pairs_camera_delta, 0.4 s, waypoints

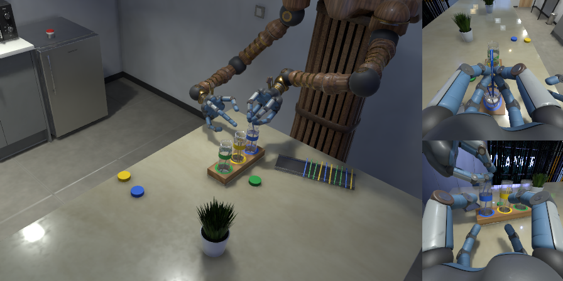R 77 -102 1856, 53 52 -67, -64 76 8, 97, tips 0 -58 179, 59 0 179, 0 58 179, -59 -1 179. L 179 -92 1707, -61 70 -37, -68 -70 -20, 11, tips 0 15 178, 16 -1 177, 2 -15 177, -15 2 177. Base. Camera 1123, 6 -81 -58

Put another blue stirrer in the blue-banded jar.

R: position x=+0 y=+0 z=+0 grip=+1 thumb thumb_x=+0 thumb_y=-1 thumb_z=-1 index index_x=+0 index_y=+1 index_z=-1 middle middle_x=+0 middle_y=+1 middle_z=+0 ring ring_x=+0 ring_y=+0 ring_z=+0 | L: position x=+0 y=+0 z=+0 rotation rx=+0.1 ry=+0.1 rz=-0.1 grip=+8 thumb thumb_x=+0 thumb_y=+4 thumb_z=+0 index index_x=+4 index_y=+1 index_z=+0 middle middle_x=-1 middle_y=-4 middle_z=+0 ring ring_x=-4 ring_y=-1 ring_z=+0 | base forward=+0 left=+0 turn_left=+0.0
